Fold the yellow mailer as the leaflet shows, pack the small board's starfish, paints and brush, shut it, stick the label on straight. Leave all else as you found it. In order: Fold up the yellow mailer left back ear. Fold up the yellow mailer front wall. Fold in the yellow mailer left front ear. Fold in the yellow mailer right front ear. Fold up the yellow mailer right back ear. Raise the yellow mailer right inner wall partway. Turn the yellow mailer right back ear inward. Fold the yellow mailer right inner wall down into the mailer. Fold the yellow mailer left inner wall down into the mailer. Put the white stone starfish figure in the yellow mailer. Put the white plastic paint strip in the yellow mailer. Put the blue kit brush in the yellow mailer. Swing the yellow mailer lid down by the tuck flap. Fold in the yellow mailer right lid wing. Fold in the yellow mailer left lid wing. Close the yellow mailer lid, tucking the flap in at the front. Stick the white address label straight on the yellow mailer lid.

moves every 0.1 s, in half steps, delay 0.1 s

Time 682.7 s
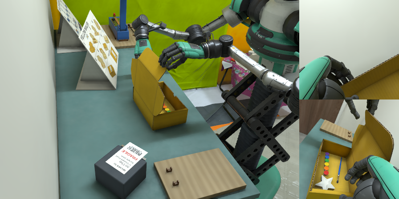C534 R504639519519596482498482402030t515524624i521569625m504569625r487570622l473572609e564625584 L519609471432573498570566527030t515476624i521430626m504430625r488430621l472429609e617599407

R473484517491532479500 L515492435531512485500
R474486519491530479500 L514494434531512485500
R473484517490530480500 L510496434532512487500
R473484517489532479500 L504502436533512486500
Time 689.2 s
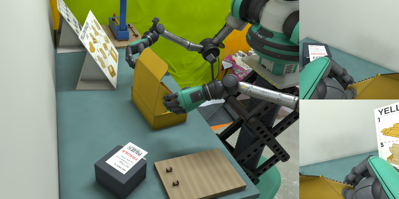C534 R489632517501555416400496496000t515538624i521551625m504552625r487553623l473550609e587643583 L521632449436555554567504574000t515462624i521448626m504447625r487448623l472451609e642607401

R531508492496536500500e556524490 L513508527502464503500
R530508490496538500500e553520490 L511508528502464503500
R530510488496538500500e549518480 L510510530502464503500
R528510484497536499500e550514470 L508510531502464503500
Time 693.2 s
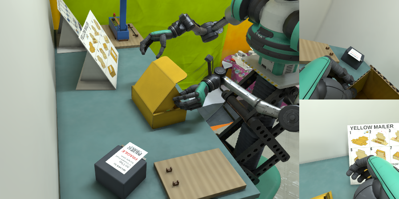C534 R505623528469575442405481526054t515512624i521581625m504581625r488582622l473584610e586628615 L531644466406534491494510599000t516462625i522446626m504448624r488451621l472451609e631640435

R494462468527474490500
R503470460528476492500
R513480451530476490500
R520488442530476490500
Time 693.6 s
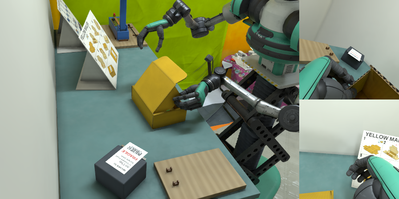C534 R504615522485588454401485505054t515512624i521581625m504581625r488582622l473584610e571621608 L531644466406534491494510599000t516462625i522446626m504448624r488451621l472451609e631640435

R523492440527476490500
R525494439527476490500
R525494439528476492500
R524494437528476492500
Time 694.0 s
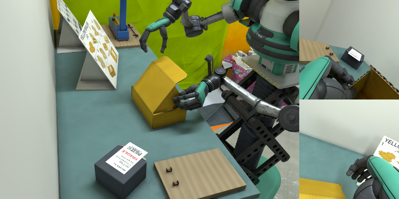C534 R509612510498596472401494485054t515512624i521581625m504581625r488582622l473584610e561615594 L531644466406534491494510599000t516462625i522446626m504448624r488451621l472451609e631640435

R525496439528476492500
R525498439527476490500
R524502442527476490500
R523512447525478491500e484464439
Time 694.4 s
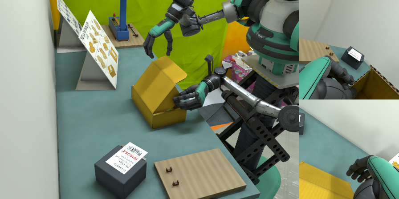C534 R514611498509599493406506468054t515512624i521581625m504581625r488582622l473584610e554608579 L531644466406534491494510599000t516462625i522446626m504448624r488451621l472451609e631640435

R514530467516486495500
R506544487504496500500
R501534497
hold
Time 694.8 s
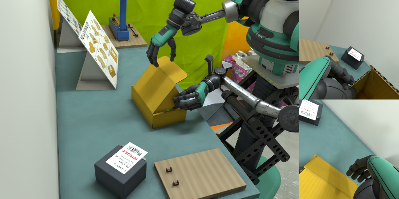C534 R518616491513599507410514459054t515512624i521581625m504581625r488582622l473584610e552606571 L531644466406534491494509599000t516462625i522447626m504448624r488451621l472451609e631640435

Lt500491497i498511496
R500502500
R499504503 Lt501488496i498513495m501501499
R500516507 Lt501485495i498514495m501502499
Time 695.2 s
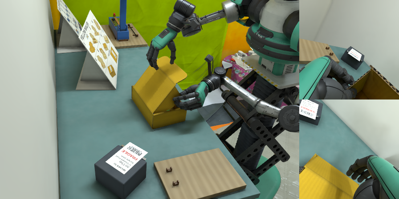C534 R518618491513599506410514459054t515512624i521581625m504581625r488582622l473584610e553606572 L531644466406534491494509599000t516462625i522447626m504448624r488451621l472451609e631640435

R502528511500502500500 Li498514494r500501500
R505536511 Lt501484494i498515494m500502499
R505536508
R507536507
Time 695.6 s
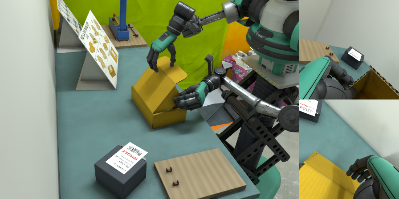C534 R518622492512599506409514460054t515512624i521581625m504581625r488582622l473584610e554609574 L531644466406534491494510599000t516462625i520447626m505448624r488452621l472451609e631640435

R508536505 Lt501488496i500511496
R505526504 L501500497t501496499i500504499m500501500
L501498494t501500500i500499500m500499500r500499500l500499500e511506502
L502498492t501501500i500498500m500498500r500498500l500498500e516508506
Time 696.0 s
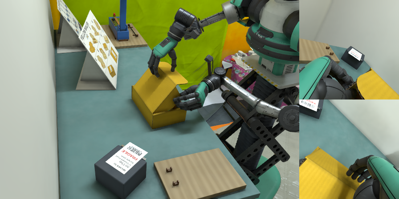C534 R520628493513599506409514460054t516512624i521581625m504581625r488582622l473584610e555612576 L532645466407535491494510599000t515463625i520447626m504449624r488452621l472451609e632640435

L505498492t501500499i500497500m500497500r500497500l500497500e515506505
L508498495t501500499i500492501m500497500r500497500l500497500e512502500
R500506500t498501500 L515500497t501502499i500495499m500494501r500492500l499495500e513504499
Rt498501501 L525502505t500508499i500485500m500488501r500486501l500484500e523510506
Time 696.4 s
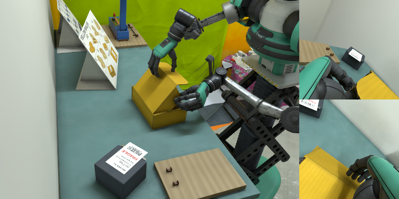C534 R520628493513599506409514460055t516512624i521581625m504581625r488582622l473584610e555612576 L532644465407535491495510599005t515467625i520448626m504446624r488450621l473448609e635642436

L534504512t500509499m500489501r500489500e531514515
Rt498503500 L537502517t499508499i501489500m500492501r500490500l500489500
Rt498504500 L535502513500502500500t500501500r500494500l500495500
L530504495497512495500t500498500
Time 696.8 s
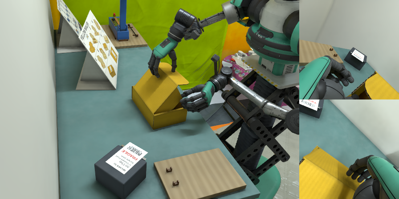C534 R520628493513599506409514460056t515510625i521581625m504581625r488582622l473584610e555612576 L539644466407535492495510599027t515476624i520434626m504434625r488437621l472433609e641644437

Rt498504500 L525502472493524490500
L519502464491532487500
Rt498505499 L513504468491534487500
L498506475491534487500
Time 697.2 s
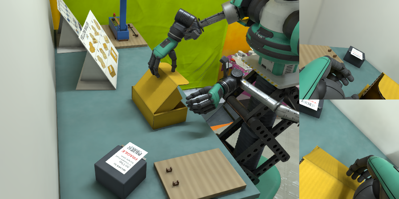C534 R520628493513599506409514460056t515511625i521581625m504581625r488582622l473584610e555612576 L544644463409540504510513599026t515474624i521433626m504433625r488433622l472431609e649639426

R498506501 L485508484491532487500
R499510503t500505500 L472510490490532488500e496452453
R502516503 L462512493490532488500
R505518504497502507500 L459514496491534487500
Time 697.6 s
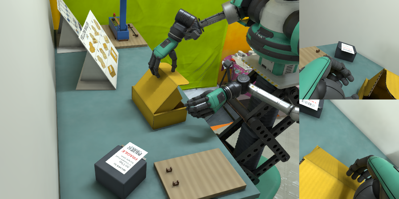C534 R520629494513599506409514460055t514512624i521581625m504581625r488582622l473584610e556613576 L542646460416550522535518592026t515474624i521433626m504433625r488433622l472431609e652628414

R507516503495500510500 L460514497491532487500
R506512501t501504500 L475508497495520492500
hold
Rt501503500
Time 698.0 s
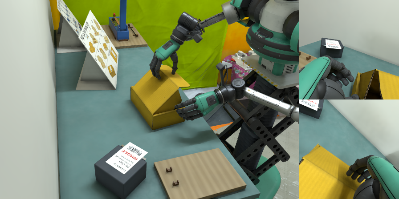C534 R521631494508600504409509460053t514513624i521581625m504581625r488582622l473584610e557615579 L535648460426558535554519582026t515474624i521433626m504433625r488433622l472431609e649622409

Rt502503500
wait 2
L500504500
Rt502502499 L499506498
Rt503502499
Rt503502500
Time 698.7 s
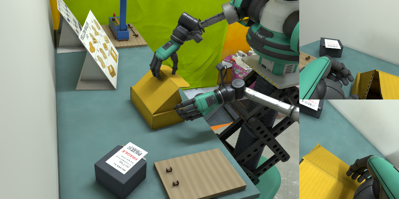C534 R521631494508600504409509460054t514513624i521581625m504581625r488582622l473584610e557615579 L535648460427558535554519582026t515474624i521433626m504433625r488433622l472431609e649622409

hold
hold
R503508501497502507500 L483506499496514493500
R506512501494502513500 L468512499493524490500
R504510502 L475518497496518493500
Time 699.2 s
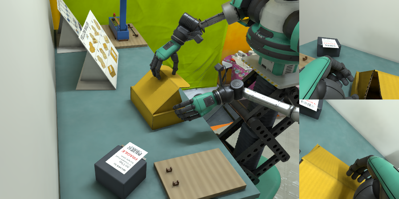C534 R521632494506600503408506460054t515512624i521581625m504581625r488582622l473584610e557615580 L533649460431561539560519578026t515474624i521433626m504433625r488433622l472431609e648621409

L490524499498508497500
R500504500 L498526501t500500501
R500506500498500501500t500503500i500498500m500498500r500498500l500499500 L500524500
R503508501497500509500t500505500i500497500m500499500
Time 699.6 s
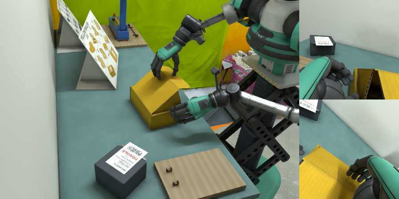C534 R522632494503600501408503460053t516513624i521581625m504581625r488582622l473584610e558616582 L531653460434563542565519574024t518472624i521433626m504433625r488433622l472431609e647621408

R503514501492500517500t500510499i500494500m500498500r500499500 L497518499t495502501
R503516501490500521500t499500500i500500501
R501516502489500524500t500501500i500499500m500498500r500498500l500499500 Lt492504501
R501518502491500523500l500498500 Lt490505500
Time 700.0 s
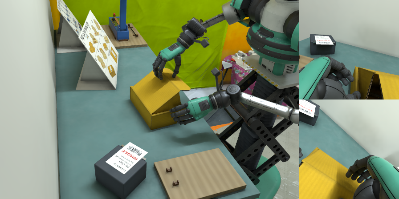C534 R523633494491599496409490461048t515516624i521578626m504579625r488580622l473583610e560618585 L531653460434562542565518574023t521471624i521433626m504433625r488433622l472431609e647621408

R499518503491500523500 Lt489505500
R498516501489500524500 Lt488506500
R498518501489500524500m500499500r500499500l500499500e514508529 Lt487506500
R501520502489500524500t500505500i500499500 Lt486506500
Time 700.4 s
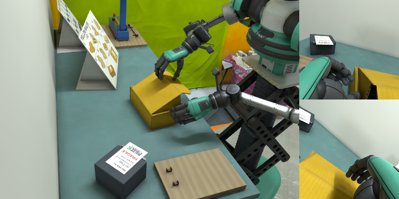C534 R523636495474596489412472462050t515512624i521577625m504578625r488578622l473581610e563621591 L531653460434562542565518574023t520471624i521433626m504433625r488433622l472431609e647621408

R503522501489500524500t500510499i500496500m500499500r500498500l500498500 Lt486507500
R503524501489500526500t501516498i500494499m500497499 Lt486507500
R501524502489500526500i500494499l500498500 Lt485508500
R502524503487500525500t501515498i500493500m500495500r500499500 Lt485508500
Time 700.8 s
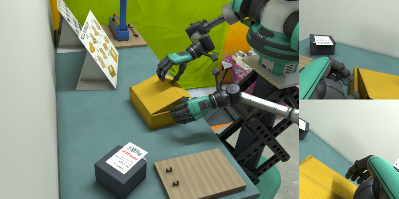C534 R524639495458589482419454464038t515521624i521573624m504576624r488577622l473579610e567624596 L531653460434562542565518574023t518471624i521433626m504433625r488433622l472431609e647621408

R501524502489500524500t500506499i500496500r500499500l500498500 Lt484509500
R501522502489502524500t499490502i500504501m500500501r500499500 Lt484509500
R500522500491502523500t499486503r500499500 Lt483510500
R500520500492500517500t499486503
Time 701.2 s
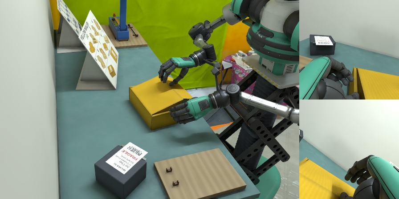C534 R524642496444579476427439469031t516526623i521571625m504573625r488576622l473577609e572627600 L531653460434562542565518574023t517471624i521433626m504433625r488433622l472431609e647621408

R500516500495500510500t499489501 Lt483510500
R501512502497500507500t499491500i500501500e500498504 Lt482510500
R503512501498500504500
R500508500499500503500t499495500 Lt482511499
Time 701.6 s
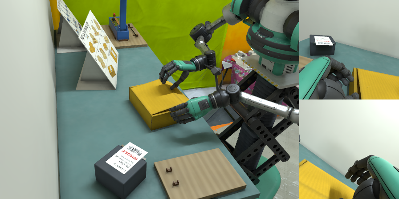C534 R525644496438574473432432471043t515516625i521574625m504574625r488575622l473577610e575629602 L531652460434562542565518574024t517472624i521433626m504433625r488433622l472431609e647621408

Rt499498500 Lt482511499
hold
Rt499500500 Lt482512499
R496500498501500497500t500496500i500504500m500505500r500504500l500505500 Lt481512499
R493482497506500487500t500490499i500510500m500510500r500510500l500510500
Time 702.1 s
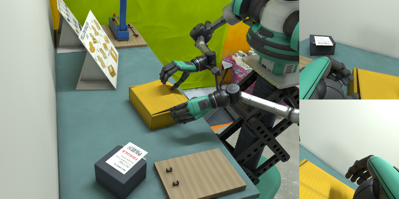C534 R525644496437573473433432471045t515514625i521575625m504574625r488575622l473577610e575629602 L530652460434562542564518574024t516472624i521433626m504433625r488433622l472431609e647621408

R492462498513498475500t500483499i500515500m500515500r500515500l500514499
R493452497515496469500t500482499i500517500m500517500r500517500l500514497 Lt481513499
R496450498516498466500t500486500i500516500m500517500r500517500l500512495
R503452501516498466500t501493500i500511500r500511500l500509496 Lt481513498
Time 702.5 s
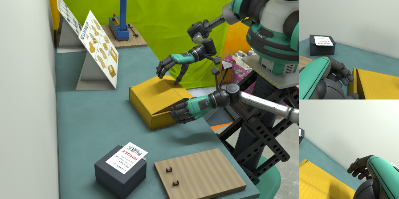C534 R524636496452585479422448465081t514497624i521592626m504592625r488593622l472593608e570625600 L530652460434562542564518574024t516472624i521433626m504433625r488433622l472431609e647621408

R511456502516498466500t501499500e462468470
R518462505516496466500 Lt481513498
R520468506515498469500 Lt481513499
R515480505510498479500 Lt481513499
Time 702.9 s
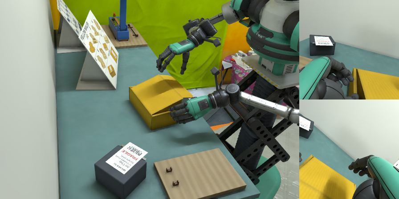C534 R528627497475596488413472459092t515493624i521600625m504600625r488601622l472600604e563620594 L530652460434562542564518574025t516473623i521433626m504433625r488433622l472431609e647621408

R506494501 Lt481514499
hold
hold
Lt482514500
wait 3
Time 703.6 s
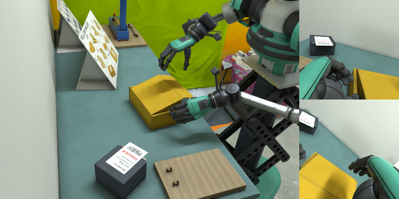C534 R530625498481598491412479458092t515493624i521600625m504601625r488601622l472601604e561618591 L530652460434562542564518574025t516473624i521433626m504433625r488433622l472431609e647621408

Lt483514499
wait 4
R496504498
Lt484514500
hold
hold
R504528502498500501500 Lt484514499
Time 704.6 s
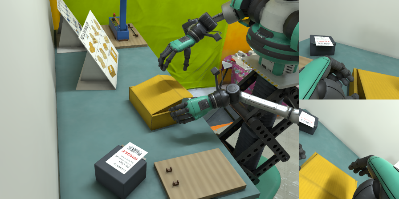C534 R530625497481598491412479458092t515493624i521600625m504601625r488601622l472601604e561618591 L530652459434562542564518574025t516473625i521433626m504433625r488433622l472431609e647621408

R510556505498500504500
R513570506497500507500 Lt485514499
R509570503495500508500
R503570501495500508500e522516524
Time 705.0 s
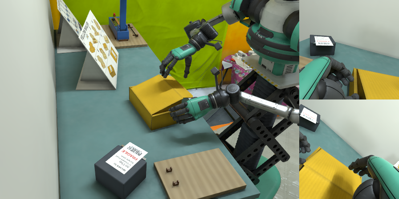C534 R532636498477597490412475459092t515493624i521600625m504601625r488601622l472601604e565622595 L530652460434562542564518574025t516473624i521433626m504433625r488433622l472431609e647621408

R496566498497500507500e518512517
R492542495
R490518495
R487504494
